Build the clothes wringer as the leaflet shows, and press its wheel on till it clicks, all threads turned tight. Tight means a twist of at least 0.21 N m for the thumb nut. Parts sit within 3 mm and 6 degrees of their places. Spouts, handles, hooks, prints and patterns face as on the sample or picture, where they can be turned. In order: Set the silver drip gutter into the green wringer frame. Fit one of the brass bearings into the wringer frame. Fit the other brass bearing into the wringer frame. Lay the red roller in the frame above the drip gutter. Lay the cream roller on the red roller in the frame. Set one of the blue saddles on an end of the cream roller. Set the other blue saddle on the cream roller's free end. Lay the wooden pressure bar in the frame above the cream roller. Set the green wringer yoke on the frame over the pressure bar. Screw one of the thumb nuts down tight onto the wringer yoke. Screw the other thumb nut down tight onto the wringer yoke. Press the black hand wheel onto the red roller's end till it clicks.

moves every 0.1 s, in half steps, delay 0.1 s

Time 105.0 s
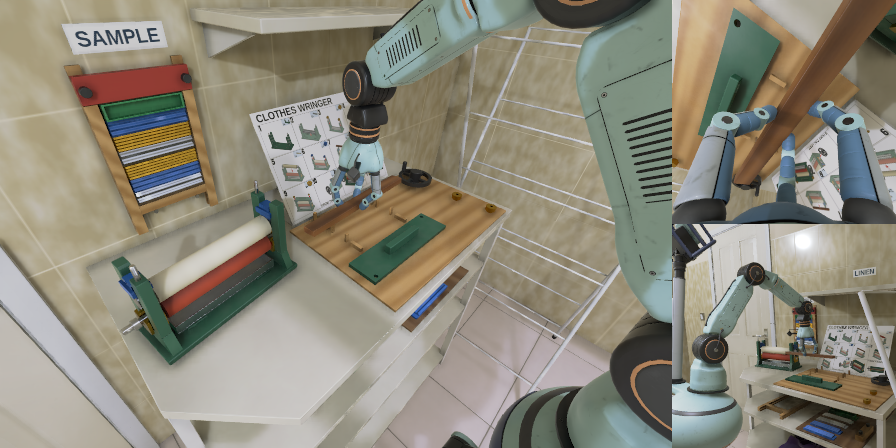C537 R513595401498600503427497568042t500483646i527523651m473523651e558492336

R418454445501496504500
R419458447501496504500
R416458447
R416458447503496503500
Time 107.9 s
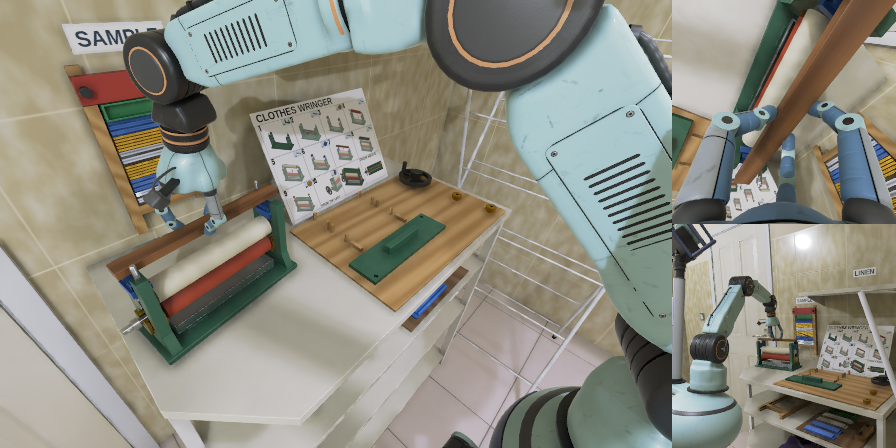C537 R446583360489599509422486561042t500483646i527523651m473523651e531501321

R500510500
R498510501
R500510500
R500510500
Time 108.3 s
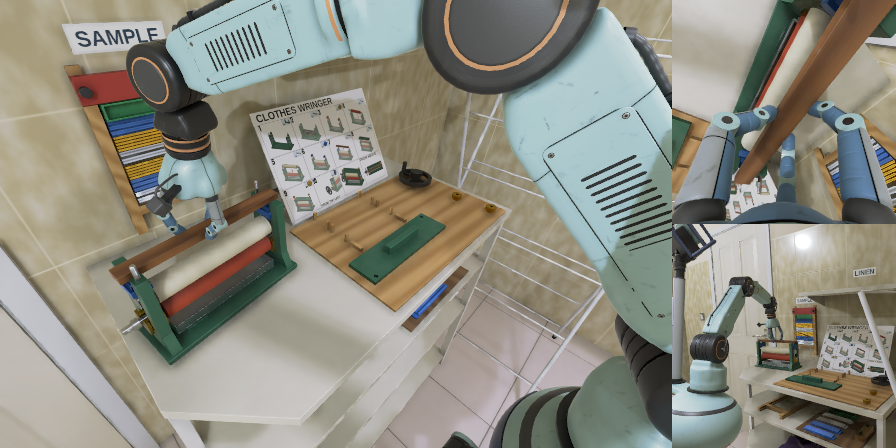C537 R446585360489599509422486561042t500483646i527523651m473523651e530502321

R500510500
R500508500
R500504500
hold
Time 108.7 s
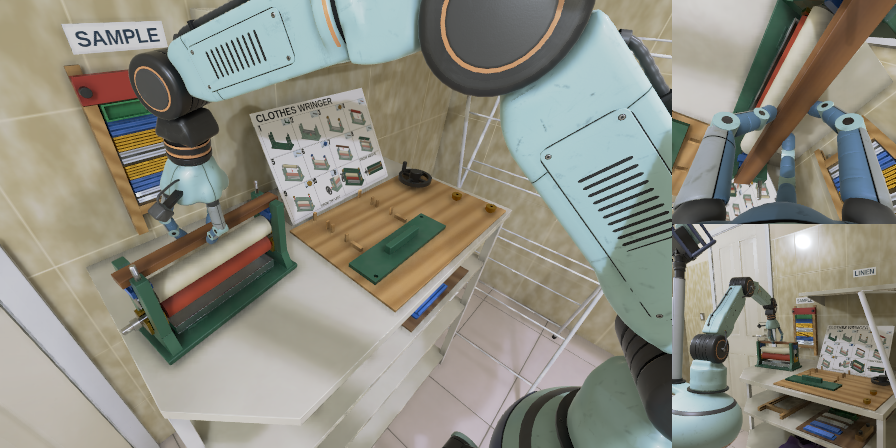C537 R446587360489599509422486561042t500483646i527523651m473523651e530502321

hold
R500500500t500500501i497494499m504494499
Rt500500501i499497500m501497500
Rt500500499i501501500m499501500
Rt500499499i503502500m497502500
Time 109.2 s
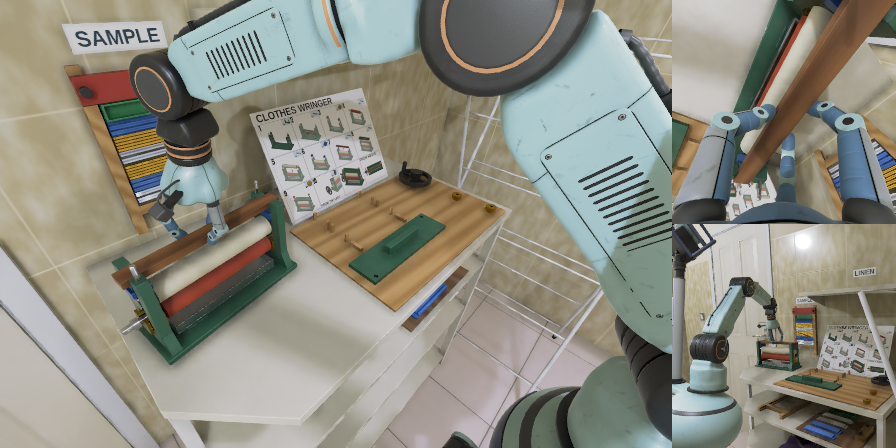C537 R446587360489599509422486561044t500480647i527523651m473523651e530502321

Rt500497499i505503499m495503499
Rt500482500i511502497m489502497
Rt500471500i517504496m483504496
Rt500474500i514502497m486502497
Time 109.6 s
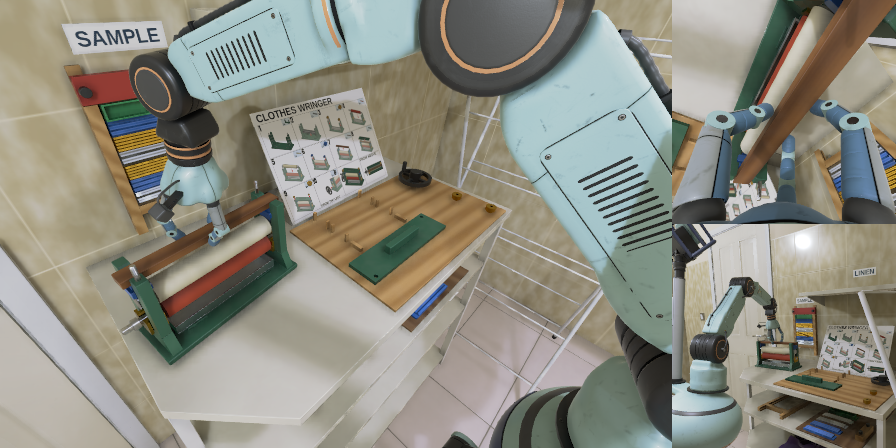C537 R446587360489599509422486561055t500474647i532525650m468525650e530502321

Ri508501498m492501498
Rt500495500i502499499m498499499
hold
Rm500499500
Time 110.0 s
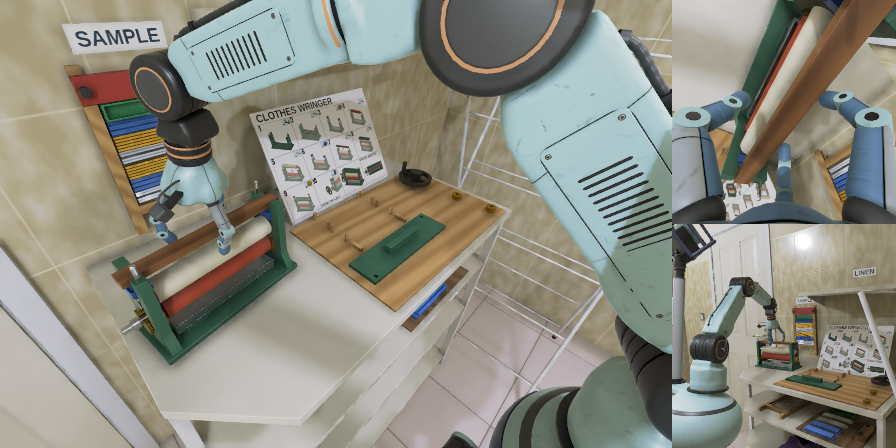C537 R446587360489599509422486561087t500449647i544526646m455526647e530502321

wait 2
R500496500
R500484500
R503472500
R515468506
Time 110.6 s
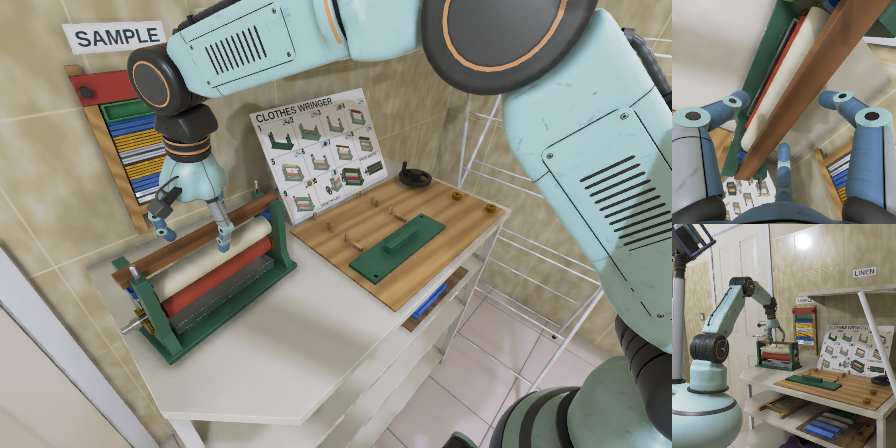C537 R446585360489599509422486561087t500449647i544526646m455526647e530502321

R530470512
R557478523497502500500
R580488533496504498500
R594498540496506495500
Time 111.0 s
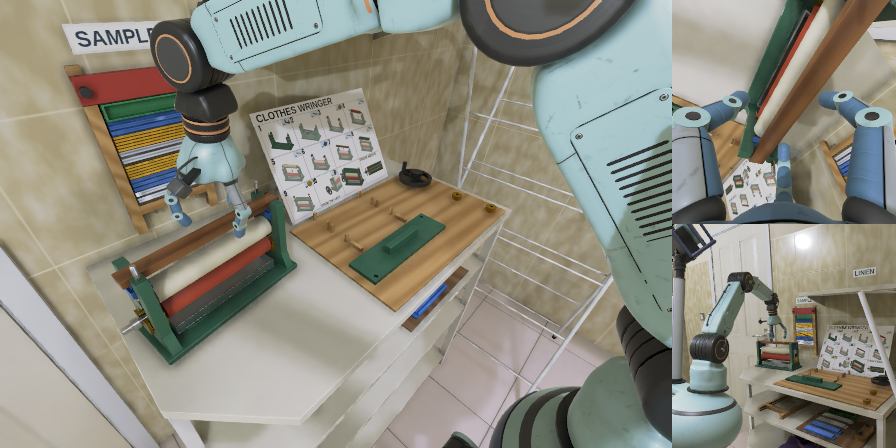C537 R455579364489599508423487562087t500449647i544526646m455526647e536497321

R598506542495506494500
R598516542495506494500
R596524543495508494500
R596530543494508492500
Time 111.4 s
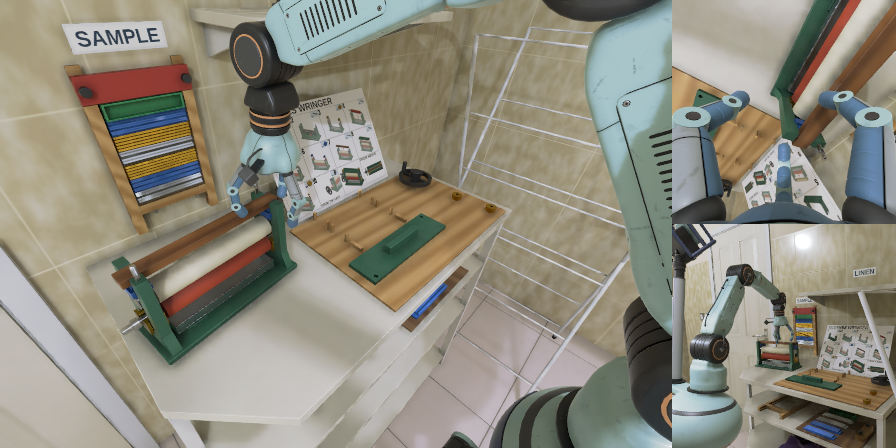C537 R476581373493600505425492566087t500449647i544526646m455526647e547490323

R595536545495508491500
R593542543497508493500
R591544540496506495500
R591542540496504495500
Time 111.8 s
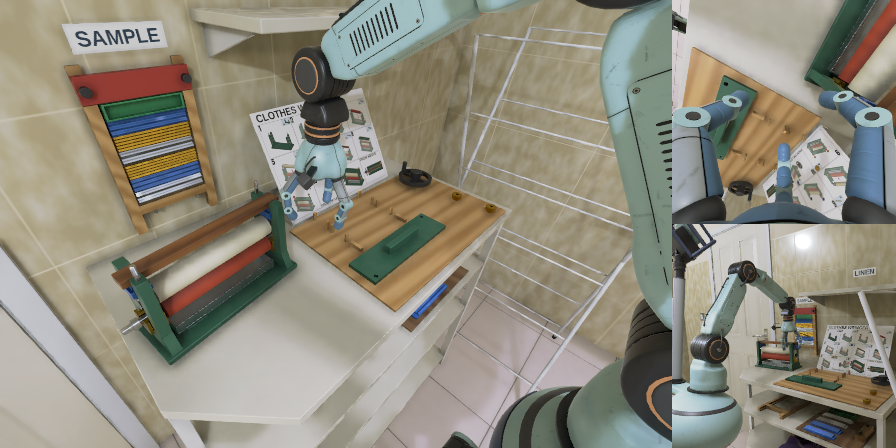C537 R497590382498600501429498570087t500449647i544526646m455526647e554488326

R592540541499504496500
R593538543
R595534542
R598532542
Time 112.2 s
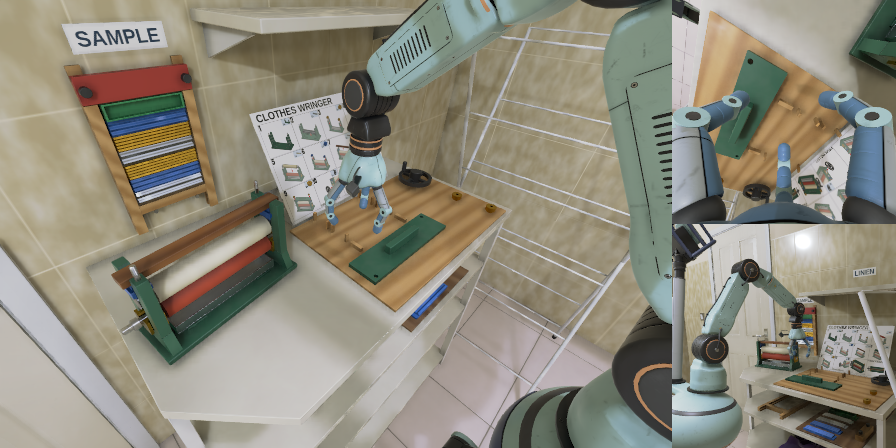C537 R518598391499600500430500572087t500449647i544526646m455526647e559488330

R598530542
R589530541
R580528536
R558526525
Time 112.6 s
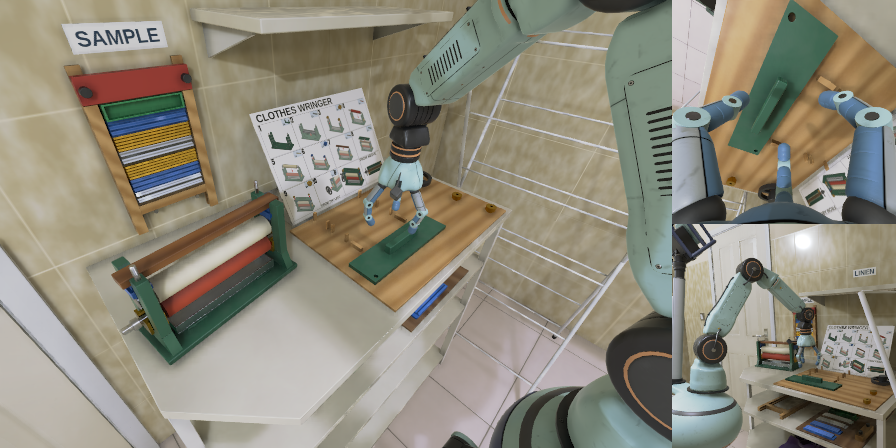C537 R538605400499600500430500572087t500449647i544526646m455526647e565489335

R537522514
R516514507
hold
hold
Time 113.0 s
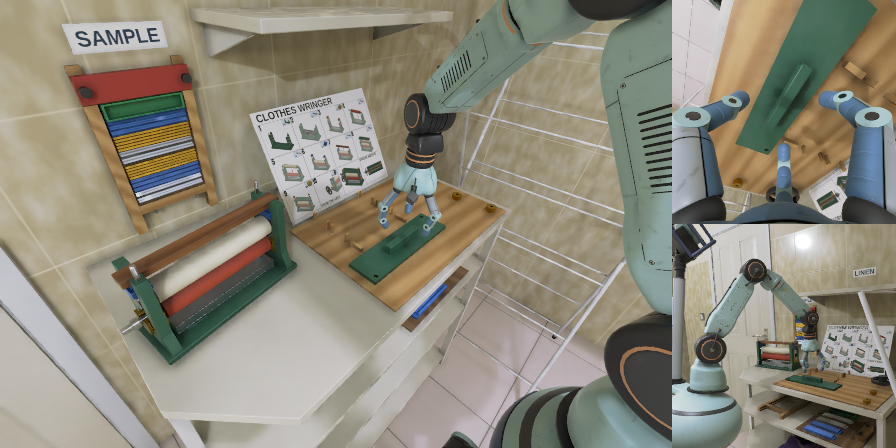C537 R546609402500600500430500572087t500449647i544526646m455526647e567490339

hold
R498516501500498500500t500505500i496497500m504497500
R498532501
R498542501t500505500i496497500m504498500
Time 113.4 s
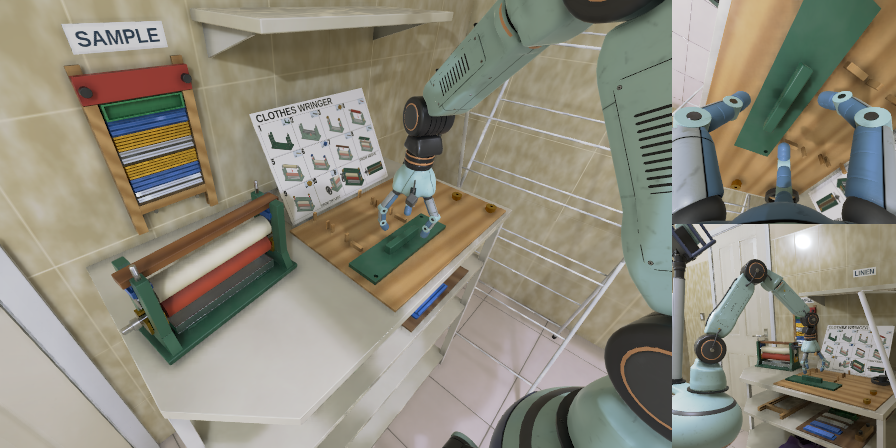C537 R546611402500600500430500571082t500451647i543525646m457525647e567491339

R500546500t500501500i499499500m501500500
R500540500t500509498i489494498m511494498
R500530500t500502500i497499500m503498500
R500514500t500511499i487493498m513492498
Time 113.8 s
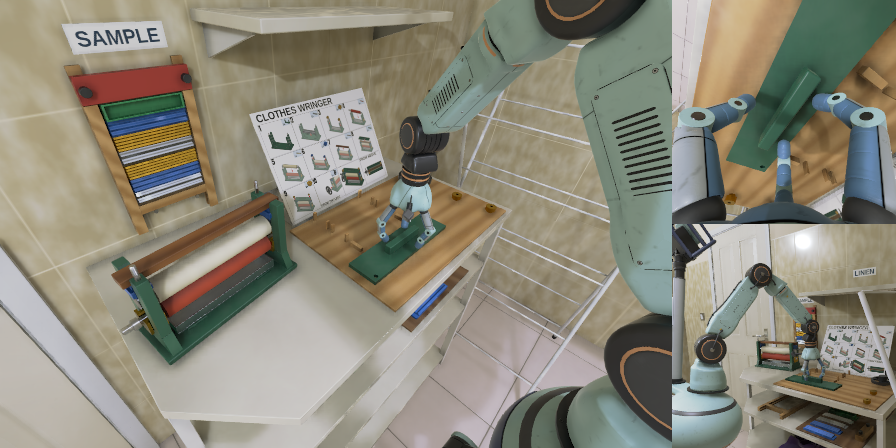C537 R545620403500600500430500571067t500458646i536521646m464521646e565494344

Rt500498501i503502501m497502501
Ri504502501
hold
hold
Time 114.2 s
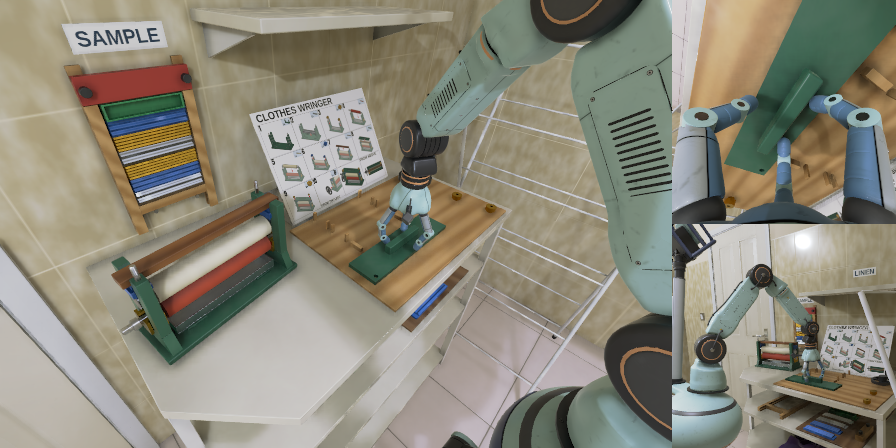C537 R545621403500600500430500571068t500458647i536521647m464521647e564495345

Rt500510500i491495500m509494500
Rt500511504i493496503m507496503
Rt500510504i493496503m507496503
Rt500512502i492495502m508495502
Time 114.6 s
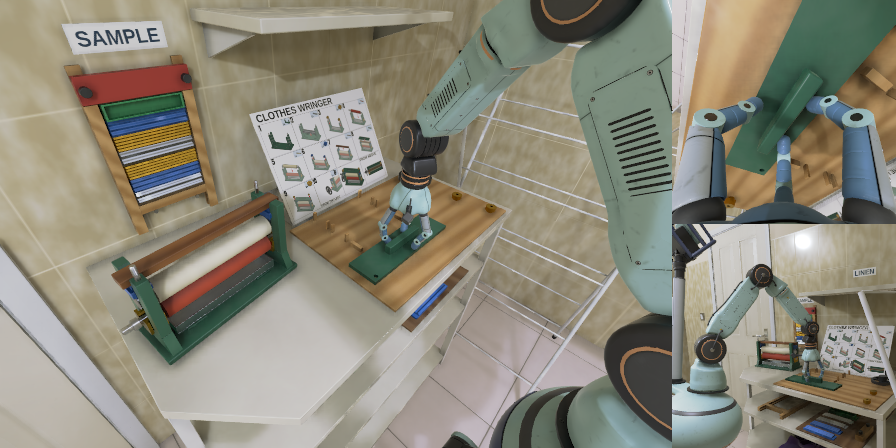C537 R545621403500600500430500571055t500466649i532518648m468518649e564495345

Rt500518499i489494500m511494500
Rt500519497i488493499m512493499
Rt500516496i488493498m513492498
Rt500511497i488491497m513491497
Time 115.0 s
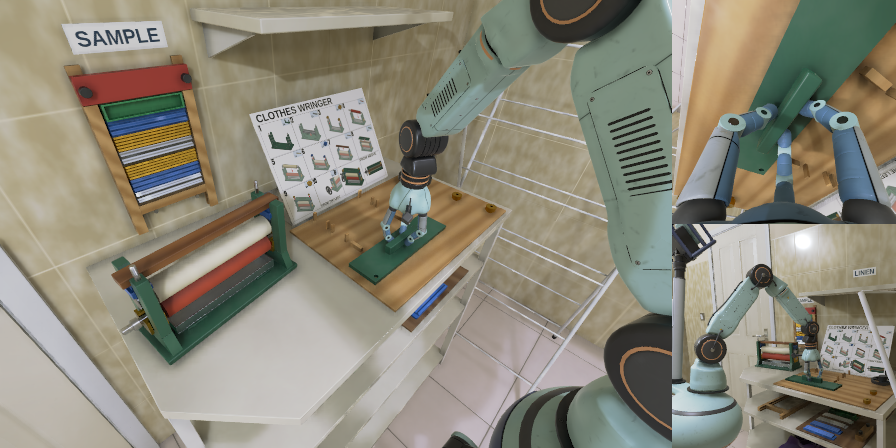C537 R545621403500600500430500571029t500484649i522514650m478514650e564495345

Rt500517494i488489496m513488495
Rt500523490i491489497m509489496
Rt500527486i494490497m506489496
Rt500529482i495490497m505489497
R498498501
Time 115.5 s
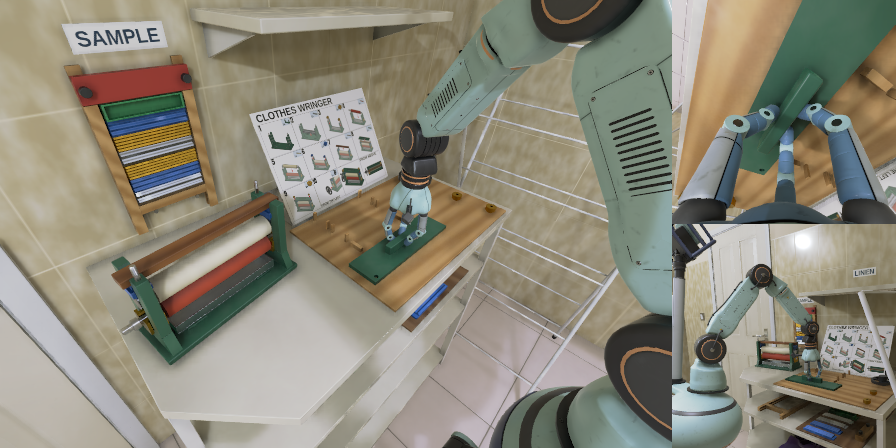C537 R546621402500600500430500571023t500486650i517515650m483515650e564495345

R498484501
R497466500
R487444493
R470430485502498499500
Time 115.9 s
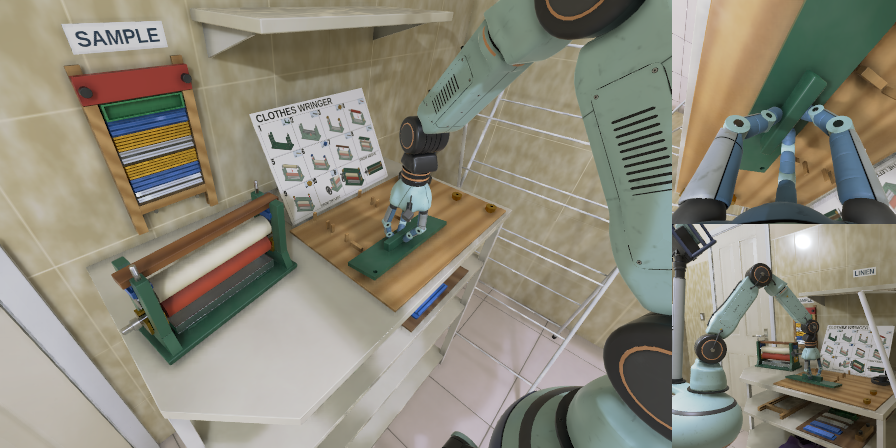C537 R545618403500600500430500571024t500490647i518518651m482518651e565494343

R447420476503498500500
R427422466503496503500
R417430461502494506500
R415438458503494507500
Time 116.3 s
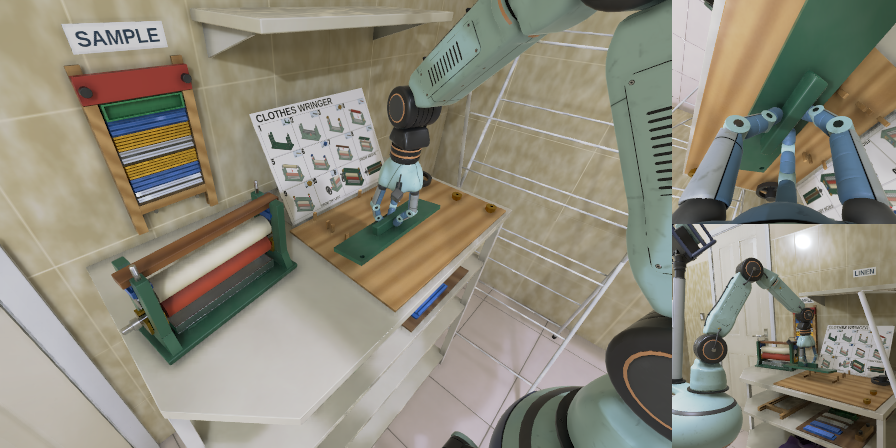C537 R534603398499600502428498570024t500490647i517518651m482518651e565488333

R413440459505492506500
R412442460505492506500
R409446460506494508500
R409448460505494506500
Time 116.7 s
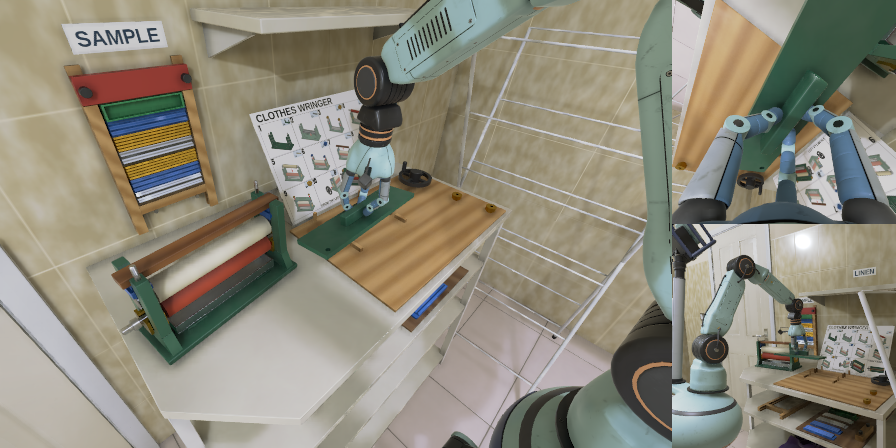C537 R515590389495600505425493566024t500490647i518518651m482518651e563484325

R406450460505494506500
R403454460504494505500
R405458458502496506500
R403460460
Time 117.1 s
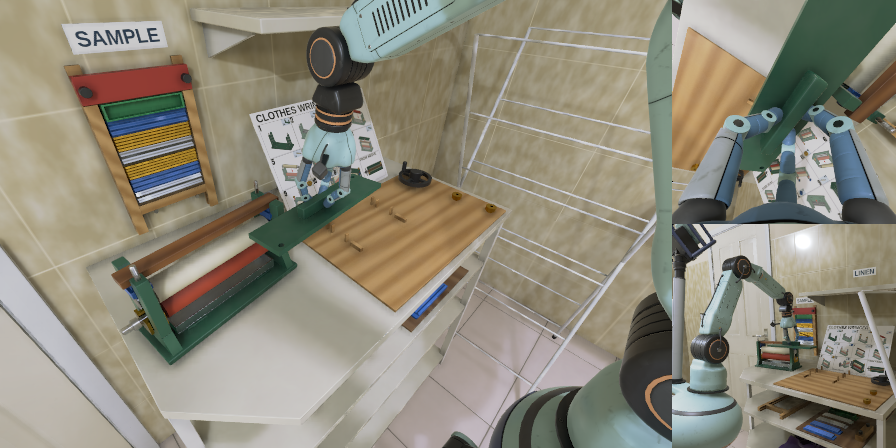C537 R494581381491599509423487562024t500490647i518518651m482518651e559484321

R402462461503498503500
R401464459
R401468459
R402470461
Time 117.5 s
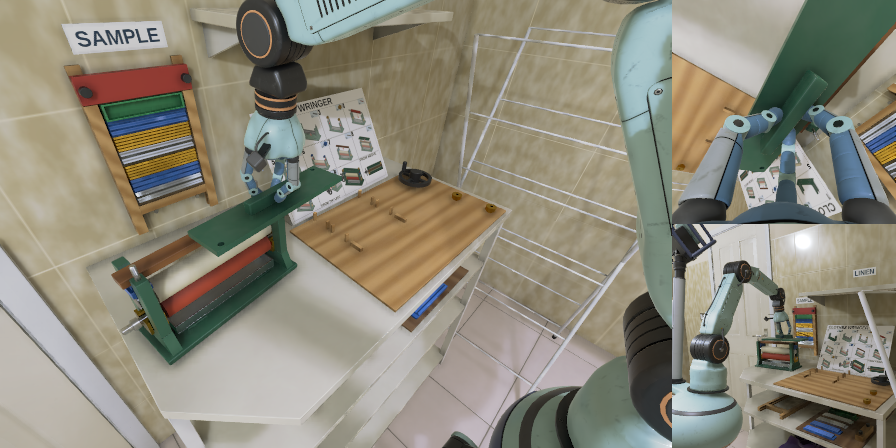C537 R472573372489599510422485561024t500490647i518518651m482518651e550488320

R407476464
R418482468
R439492475
R461498483
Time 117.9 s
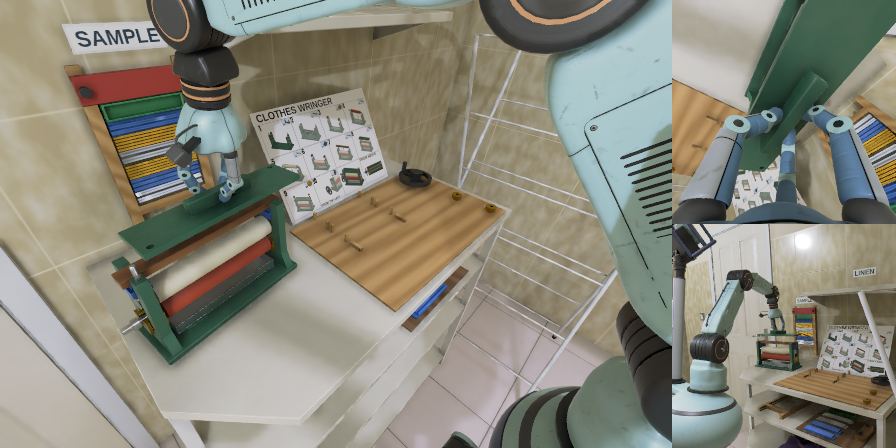C537 R452569365489599510422485561024t500490647i518518651m482518651e537496321

R484498493
R496496498
hold
hold
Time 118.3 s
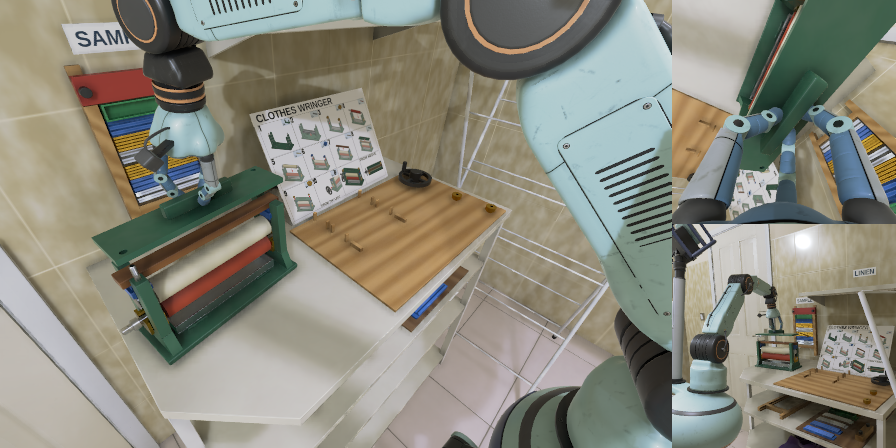C537 R446569362489599510422485561024t500490647i518518651m482518651e533499321

hold
R504498499500500503500
R506502498501498504500
R506504498501498504500
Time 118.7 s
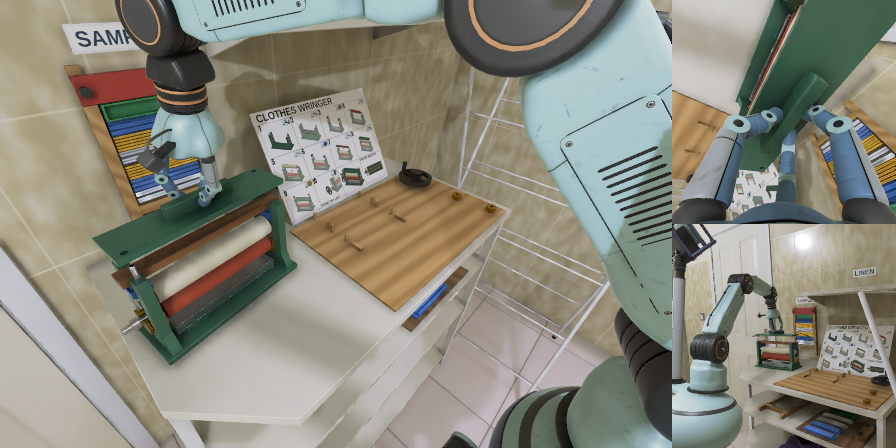C537 R447570362488599510422484561024t500490647i518518651m482518651e533499320

R505504496503500503500
R505506496503500503500
R503506497
R503506500
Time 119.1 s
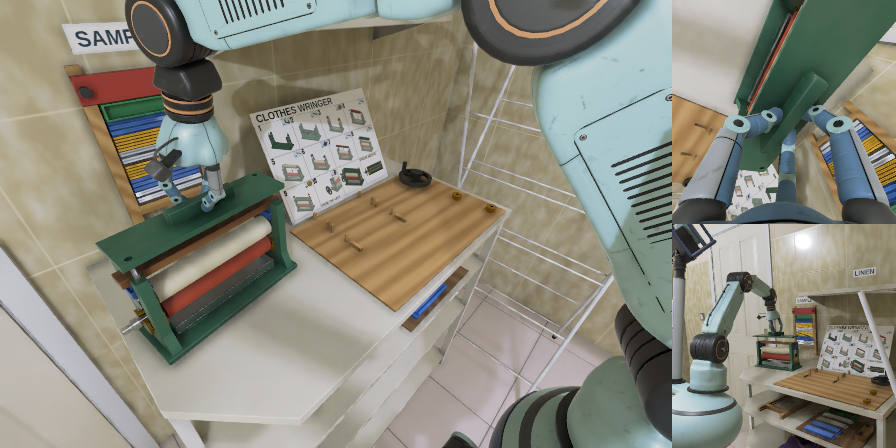C537 R447572362485598511422481560024t500490647i518518651m482518651e535497320

R501504502
R502506499
R502506499
R502506499
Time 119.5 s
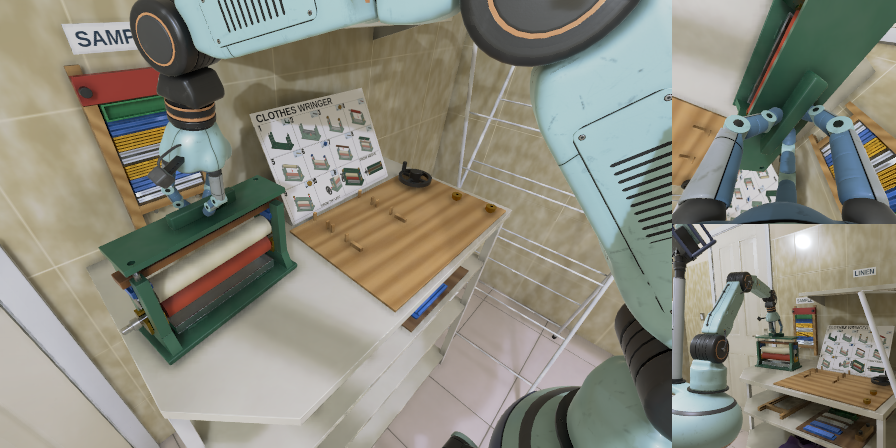C537 R448574362485598511422481560024t500490647i518518651m482518651e535497320

R500506500
R500506500
R502506499
R502504499
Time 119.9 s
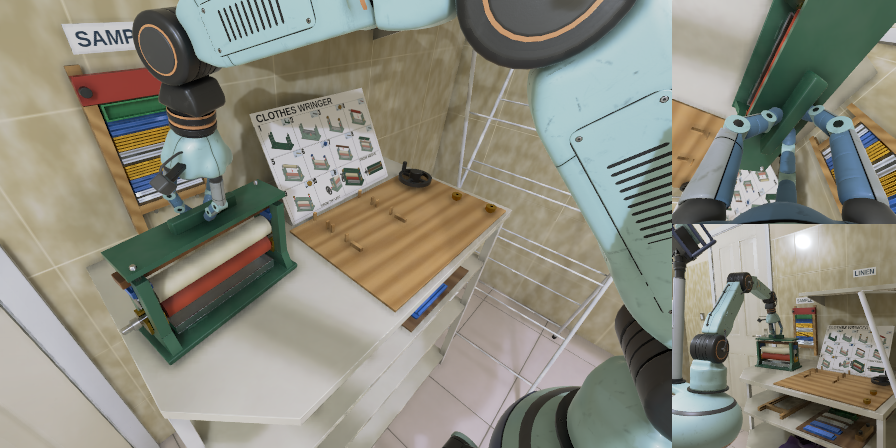C537 R447577362485598511422481560024t500490647i518518651m482518651e535497320

R502504499
R502506499
R502506499
R500506500
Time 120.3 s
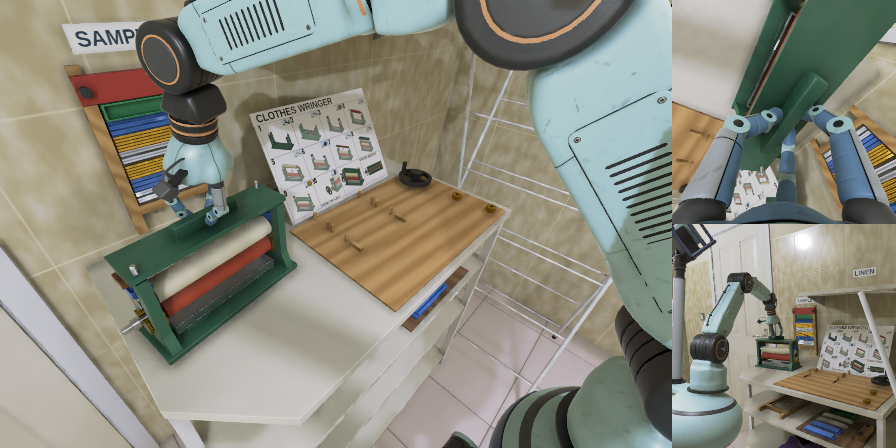C537 R448579362485598511422481560024t500490647i518518651m482518651e535497320

R500504500
R502496499
hold
R500496500
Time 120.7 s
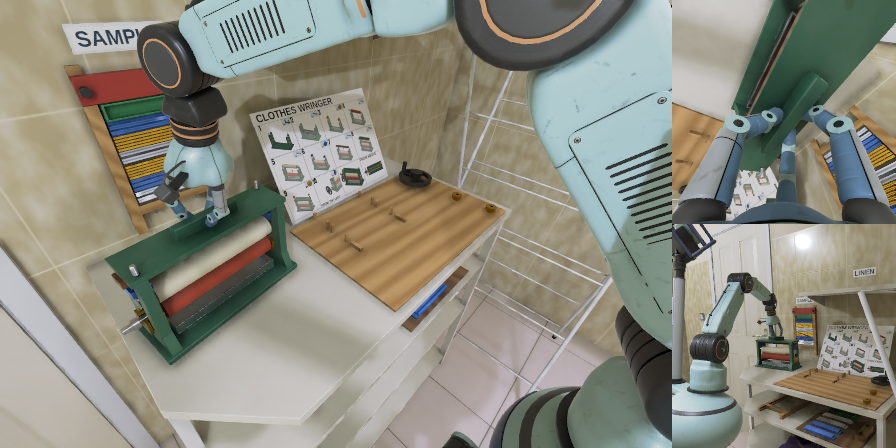C537 R448580362485598511422481560024t500491647i518519651m482518651e535497320

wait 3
R500500500t500501500i494491497m506490497
Ri498495499m502495499
Rt500500499i501501500m499501500
R503500500t500499499i503502500m497502500
Rt500497499i505503500m495503500
R500500500t500484499i511502497m489502497
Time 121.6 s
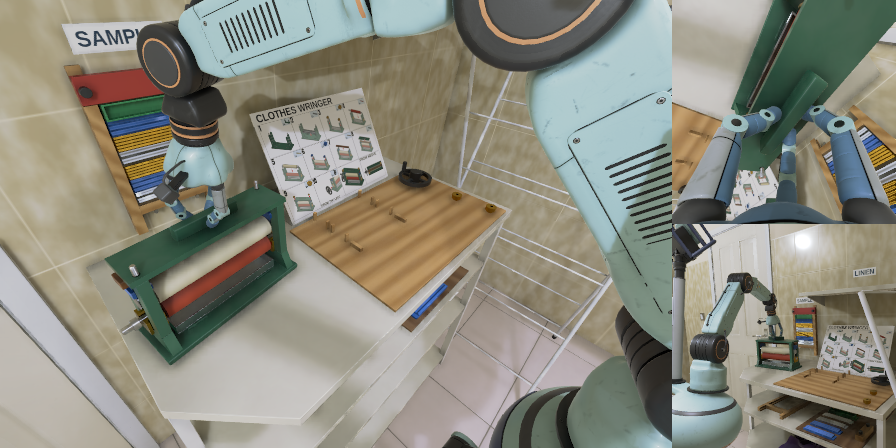C537 R448580362485598511422481560028t500488647i518520651m482520651e535498320

Rt500475499i519503496m482503496
Rt500479500i512500497m488501497
Ri506499498m494499498
Rt500493500i500498499
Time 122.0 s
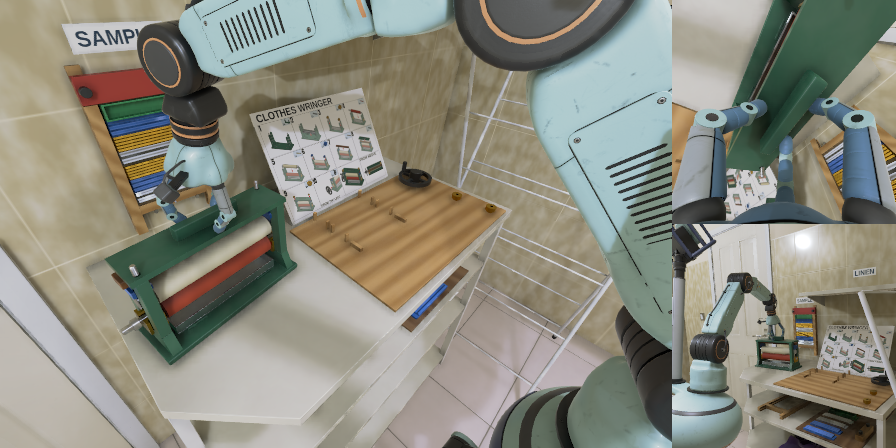C537 R448579362485598512422481560059t500467646i534522647m467522648e535497320

hold
Rt500496500m501499500
R500498500t500499500i499498500
R500486500t500507499i492494498m508494498
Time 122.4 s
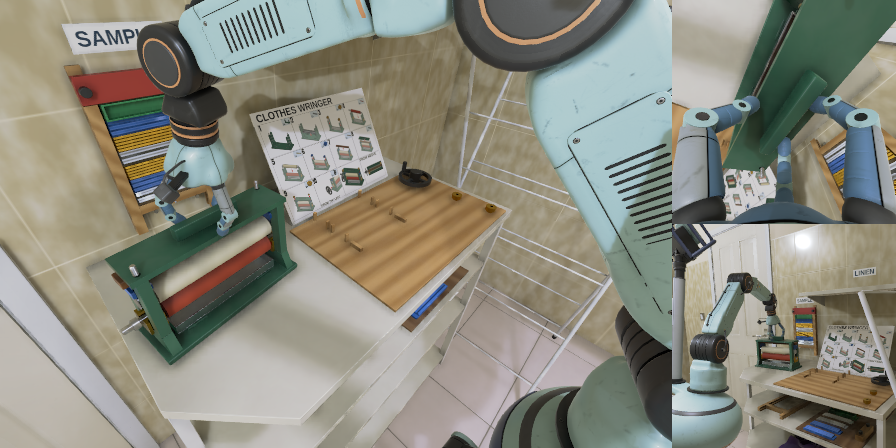C537 R448580362485598511422481560063t500460646i534520647m466520647e535498320

R503474500t500514497i484490495m516490495
R514470504t500500501i501500500m499500500
R527472512m493503502
R550480524i509504502
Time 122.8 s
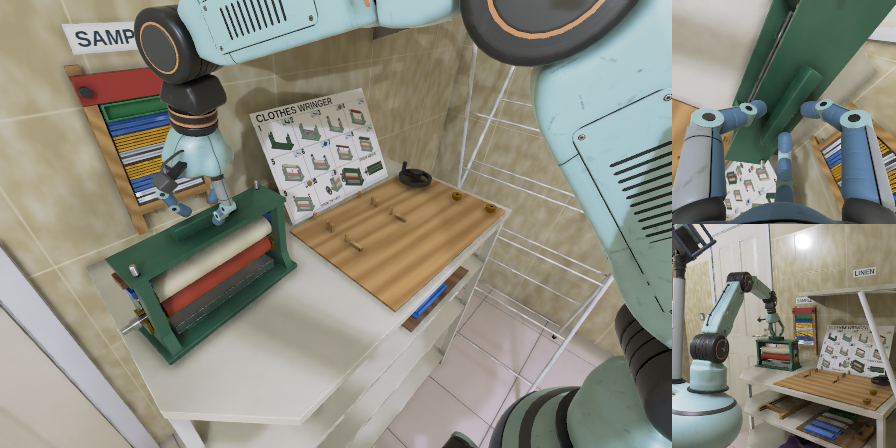C537 R448575362485598512422481560043t500469645i525515644m476515645e536496320

R572492535500502500500i504502501m496502501
R586502544498504501500
R593508546497508500500
R596512546496510498500
